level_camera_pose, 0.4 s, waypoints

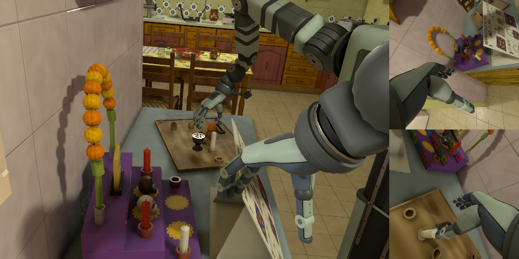R 92 477 1106, 0 100 -1, -86 -1 -51, 75, tips 12 -5 104, 18 83 105, 3 83 105, -11 83 103. L 103 236 314, 0 100 0, 65 0 -76, 81, tips 13 10 103, 18 -89 104, 3 -89 105, -11 -90 102. Base. Camera 614, 3 41 91, 100 -8 0
R523619526500600499414499449075t500500500i500500500m500500500r500500500 L526559329500600500565500424081t500500500i500500500m500500500r500500500 B500500500

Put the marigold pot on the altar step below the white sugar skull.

R527629561499600500402499479074t500501500
